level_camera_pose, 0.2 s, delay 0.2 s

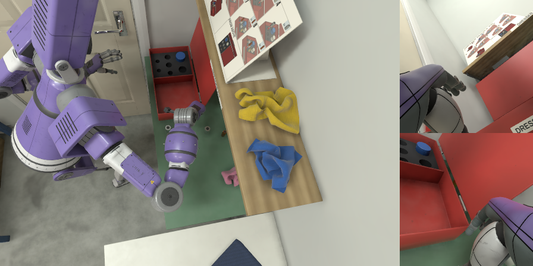R 74 1003 464, 0 100 0, 53 0 85, 37, tips 15 11 124, 15 83 126, 6 44 74, -10 40 66. L -295 1012 725, 87 37 32, -35 93 -13, 96, tips 15 12 123, 21 -106 124, 4 -106 125, -13 -107 122. Base. Camera 1113, 10 93 36, 99 -11 0
R518751366500600500553500585037t500500500i500500500m500500500r500500500 L426753431587537532465593487096t500500500i500500500m500500500r500500500 B500500500

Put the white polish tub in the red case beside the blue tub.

R538754358500600500544500590037
